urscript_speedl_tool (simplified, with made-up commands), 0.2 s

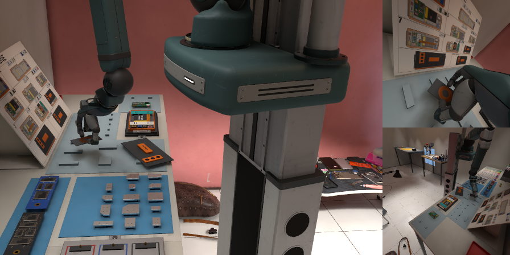R -287 487 1065, -14 99 -8, -62 -2 78, 24, tips 16 19 107, 16 73 108, 6 45 63. Base. Camera 527, 1 38 93, 100 -3 0

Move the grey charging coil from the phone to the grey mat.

speedl(in_tool([0.193, -0.085, 0.059, 0.09, 0.01, -0.50]), a=5)
rq_move(232)
set_thumb([0.000, 0.000, 0.000])
set_index([0.000, 0.000, 0.000])
set_middle([0.000, 0.000, 0.000])
set_base([0.000, 0.000, 0.00])
